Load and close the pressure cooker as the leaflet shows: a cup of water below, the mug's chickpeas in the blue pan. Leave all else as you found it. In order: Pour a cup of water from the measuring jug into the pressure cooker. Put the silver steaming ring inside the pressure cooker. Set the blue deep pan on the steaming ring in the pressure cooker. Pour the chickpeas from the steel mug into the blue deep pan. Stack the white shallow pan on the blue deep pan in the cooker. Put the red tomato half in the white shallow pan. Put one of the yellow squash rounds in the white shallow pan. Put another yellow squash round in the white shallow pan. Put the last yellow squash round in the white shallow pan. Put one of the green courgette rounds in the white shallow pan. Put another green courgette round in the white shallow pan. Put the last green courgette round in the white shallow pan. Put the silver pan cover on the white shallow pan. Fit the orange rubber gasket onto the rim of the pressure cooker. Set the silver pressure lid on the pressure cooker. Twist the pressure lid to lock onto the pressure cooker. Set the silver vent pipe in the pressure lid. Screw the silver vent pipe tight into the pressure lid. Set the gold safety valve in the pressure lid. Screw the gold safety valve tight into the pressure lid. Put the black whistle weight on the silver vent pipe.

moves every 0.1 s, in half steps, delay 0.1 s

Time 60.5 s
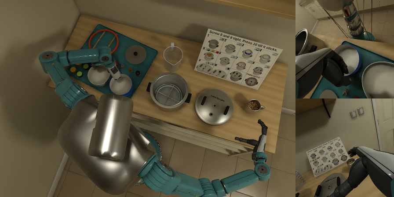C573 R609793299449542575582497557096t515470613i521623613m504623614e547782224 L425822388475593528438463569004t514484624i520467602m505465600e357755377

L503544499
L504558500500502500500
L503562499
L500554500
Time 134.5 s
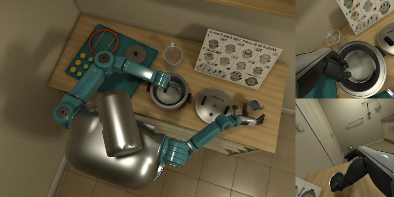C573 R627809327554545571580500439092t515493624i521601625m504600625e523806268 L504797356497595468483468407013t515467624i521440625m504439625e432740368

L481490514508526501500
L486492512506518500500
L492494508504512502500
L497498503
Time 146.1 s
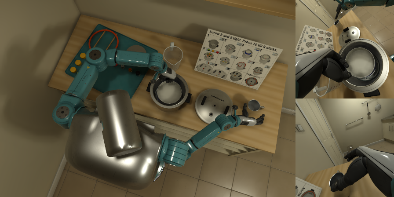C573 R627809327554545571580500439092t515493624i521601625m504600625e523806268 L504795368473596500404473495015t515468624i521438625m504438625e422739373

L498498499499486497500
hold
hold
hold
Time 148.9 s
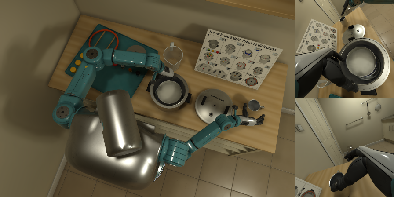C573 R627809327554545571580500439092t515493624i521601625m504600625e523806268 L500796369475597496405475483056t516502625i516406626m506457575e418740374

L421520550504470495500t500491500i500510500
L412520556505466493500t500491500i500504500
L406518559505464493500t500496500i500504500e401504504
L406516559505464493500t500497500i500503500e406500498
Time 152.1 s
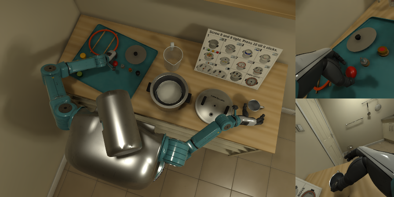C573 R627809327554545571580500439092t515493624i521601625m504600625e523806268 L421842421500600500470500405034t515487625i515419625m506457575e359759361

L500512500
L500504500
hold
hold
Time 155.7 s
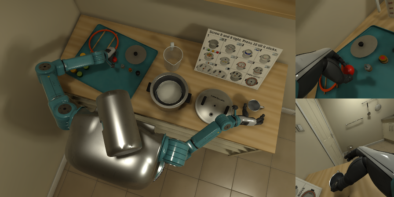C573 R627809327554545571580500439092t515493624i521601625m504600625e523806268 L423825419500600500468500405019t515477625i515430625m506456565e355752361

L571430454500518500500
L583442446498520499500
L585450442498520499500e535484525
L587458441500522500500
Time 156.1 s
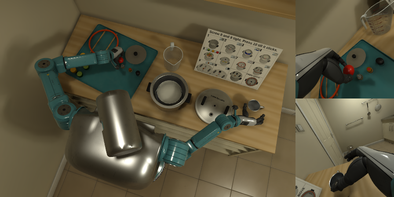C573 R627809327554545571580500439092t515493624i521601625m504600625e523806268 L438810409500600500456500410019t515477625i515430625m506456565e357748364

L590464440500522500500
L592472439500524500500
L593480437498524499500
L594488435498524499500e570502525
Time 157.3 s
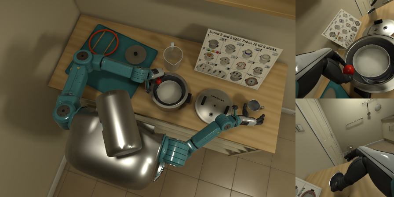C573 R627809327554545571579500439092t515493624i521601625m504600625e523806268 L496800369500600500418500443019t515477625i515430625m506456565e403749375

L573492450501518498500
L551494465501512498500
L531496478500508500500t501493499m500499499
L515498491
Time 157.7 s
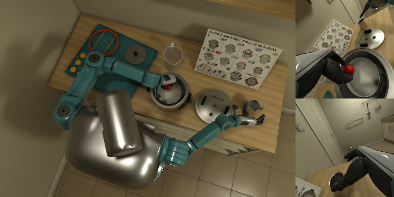C573 R627809327554545571580500439092t515493624i521601625m504600625e523806268 L510799360500600500412500453019t515477625i515430625m506456565e418749372

L505498498
hold
hold
hold
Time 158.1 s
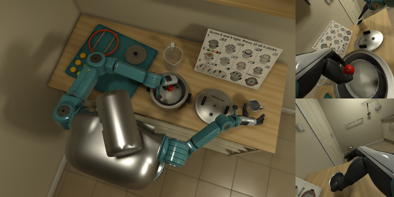C573 R627809327554545571580500439092t515493624i521601625m504600625e523806268 L511798359500600500411500454019t515476625i515430625m506455564e420749371

L500512500e500502500
L500524500e498506499
L500544500e498520495
L502560501501500498500e499532491
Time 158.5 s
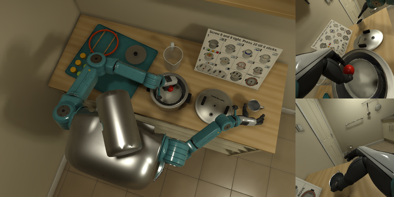C573 R627809327554545571580500439092t515493624i521601625m504600625e523806268 L511803359500600500411500454019t515476625i515430625m506455564e420751371

L502572501
L500572500
L500560500
L500546500
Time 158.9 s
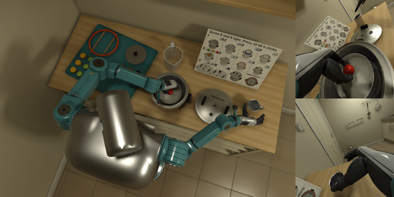C573 R627809327554545571580500439092t515493624i521601625m504600625e523806268 L512818359500600500411501454019t515476625i515430625m506455564e419759368

L500534500
L500526500
hold
L500504500
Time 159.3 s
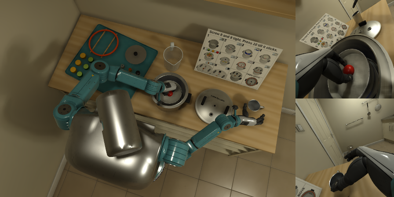C573 R627809327554545571580500439092t515493624i521601625m504600625e523806268 L512823359501600500411501454019t515476625i515430625m506455564e420762367

hold
hold
Lt500497499i500503499
Lt501500500i500501500
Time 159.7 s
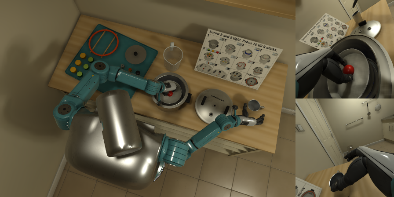C573 R627809327554545571580500439092t515493624i521601625m504600625e523806268 L512823359501600500411501454019t515476625i515430625m506455564e420762367

Lt500501500i500499500
Lt500502500i500498500
Lt500502500i500498500
Lt500503500i500497500
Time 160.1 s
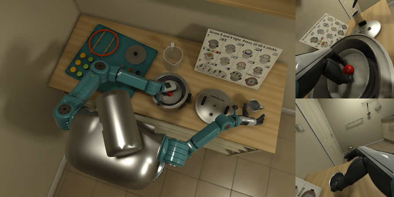C573 R627809327554545571580500439092t515493624i521601625m504600625e523806268 L512823359501600500411501454022t515478625i515428625m506455564e420762367

Lt500507500i500493500m500501504
Lt500507500m500500506
Lt500507500i500497500m500500506
Lt500503500m500500506
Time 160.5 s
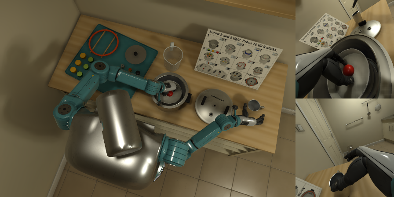C573 R627809327554545571580500439092t515493624i521601625m504600625e523806268 L512823359501600500411501454031t515484625i515422625m506456568e419762367

Lt500500499
Lt500499500m500500503
Lt500499500
Lm500500501
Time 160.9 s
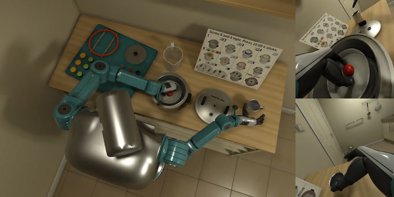C573 R627809327554545571580500439092t515493624i521601625m504600625e523806268 L512823359501600500411501454032t515486624i515422625m506456573e419762367

hold
L500494500
L500482500
L500462500
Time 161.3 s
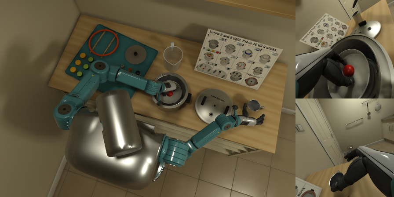C573 R627809327554545571580500439092t515493624i521601625m504600625e523806268 L512822359501600500411501454031t515485624i515422625m506456574e419762367

L500440500e500462515
L491420505500498500500e493450521
L478408511500494500500e481448525
L454426522498488499500e458462524
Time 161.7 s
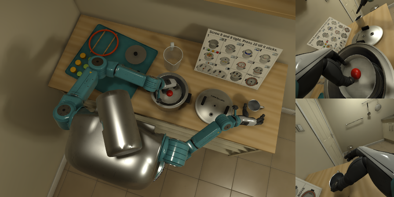C573 R627809327554545571580500439092t515493624i521601625m504600625e523806268 L510806360501600501412501452031t515485624i515422625m506456574e418752371

L426460538497480497500e428482522
L406488550497476497500e407498516
L401502552497474497500e401504509
L401506550499472497500e402502503
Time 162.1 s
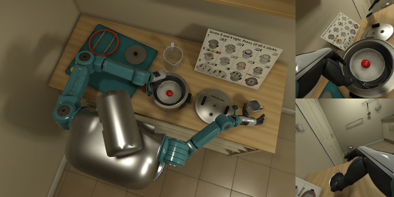C573 R627809327554545571580500439092t515493624i521601625m504600625e523806268 L494801368503600499419502441031t515485624i515422625m506456574e405750374

L401506550499472497500e402502496
L401504552497472497500e401498489
L401504552497474497500e399496482
L399506551499474497500e406494476
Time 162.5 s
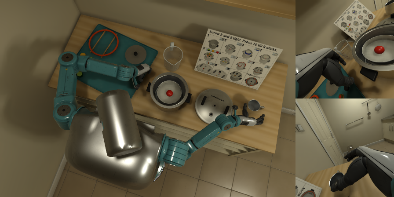C573 R627809327554545571580500439092t515493624i521601625m504600625e523806268 L474802379507600499433504425031t515485624i515422625m506456574e384751374

L399506549499472497500e410492471
L401502550497472497500e414488467
L401502552497472497500e418484462
L401502552499472497500e424484460
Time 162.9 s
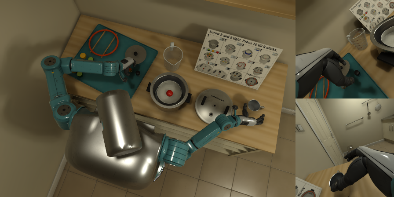C573 R627809327554545571580500439092t515493624i521601625m504600625e523806267 L452803390510600499450504414031t515485624i515422625m506456574e364749368

L401502552499474497500e429482458
L401504550499474497500e436482456
L401506552500472496500e443482455
L401510550498472495500
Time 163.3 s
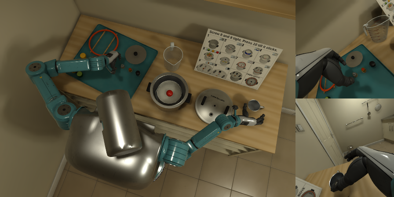C573 R627809327554545571580500439092t515493624i521601625m504600625e523806268 L431803400512599500468504405031t515485624i515422625m506456574e349745359

L401516550497472497500
L401520550499474497500
L403524551499474497500
L404528549500474496500
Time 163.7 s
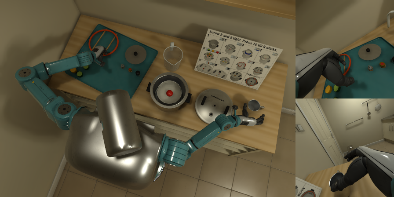C573 R627809327554545571580500439092t515493624i521601625m504600625e523806268 L408807413515599501490503401031t515485624i515422625m506456574e338742348

L404532549500474496500
L407536548499474497500
L407540548497474497500
L409540547500474496500
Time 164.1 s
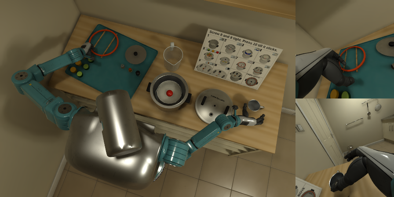C573 R627809327554545571580500439092t515493624i521601625m504600625e523806268 L388815423518598503509502400031t515485624i515422625m506456574e336742345

L407542546499474497500
L413540544499476497500e509506510
L423536540499478497500
L441526532501482498500
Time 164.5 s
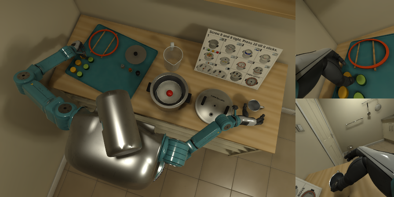C573 R627809327554545571580500439092t515493624i521601625m504600625e523806268 L372822431520598505524500403031t515485624i515422625m506456574e337744346

L461518521500488500500
L478508511
L492504503
hold
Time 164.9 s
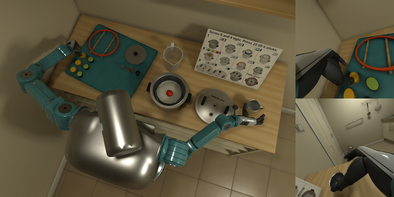C573 R627809327554545571580500439092t515493624i521601625m504600625e523806268 L364826435520598507531500405031t515485624i515422625m506456574e339745348

hold
L500500500
hold
hold
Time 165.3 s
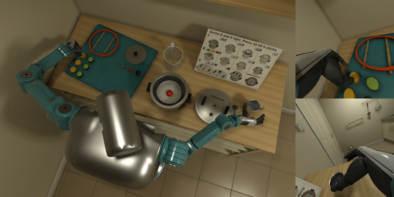C573 R627809327554545571580500439092t515493624i521601625m504600625e523806268 L364826435520598507531500405031t515485624i515422625m506456574e339746348

L500508500t500502500i500497500
L500520500
L501536498
L501548498
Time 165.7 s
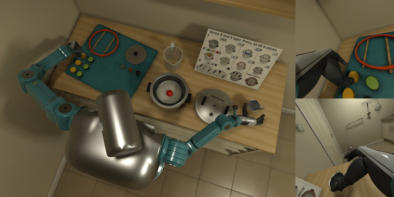C573 R627809327554545571580500439092t515493624i521601625m504600625e523806268 L364830435520598507531500405034t515487624i515420625m506456574e340747349

L501554498
L500550500
L502538501
L500526500
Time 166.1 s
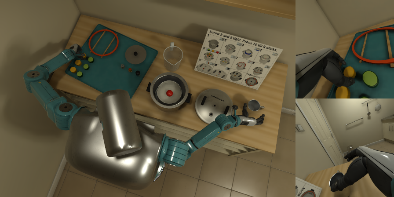C573 R627809327554545571580500439092t515493624i521601625m504600625e523806268 L364839435520598506531500405034t515487624i515419625m506456574e343752350

L500512500
hold
hold
Lt500497500i500503500
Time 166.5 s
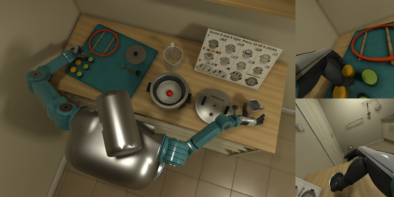C573 R627809327554545571580500439092t515493624i521601625m504600625e523806268 L364842435520598507531500405034t515487624i515419625m506456574e344754351

Lt500494500i500505500
Li500505500
Lt500495500i500505500
Lt500496500i500505500
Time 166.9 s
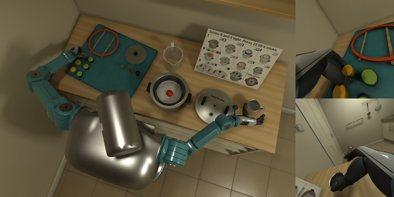C573 R627809327554545571580500439092t515493624i521601625m504600625e523806268 L364842435520598507531500405027t515482624i515424625m506456574e344754351

Lt500496500i500505500
Lt500496500i500505500
Lt500498500i500502500
Lt500494499i500506499m500500499
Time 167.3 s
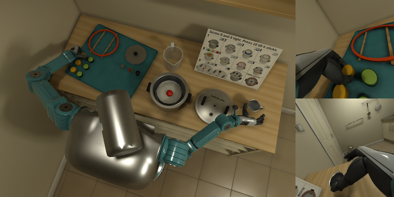C573 R627809327554545571580500439092t515493624i521601625m504600625e523806268 L364842435520598507531500405023t515480625i515427626m506456574e344754351

Lt500490498i501510498m500500497
hold
Lt501488498i502512498m500500497
Lt501489498m500500497
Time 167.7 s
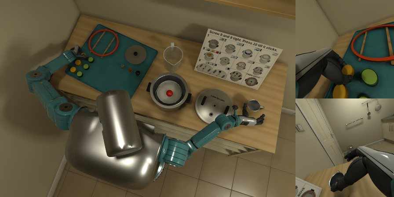C573 R627809327554545571580500439092t515493624i521601625m504600625e523806268 L364842435520598507531500405021t515478624i515428625m506456571e344754351

Lm500500497
Lm500500497
hold
L500498500m500500497
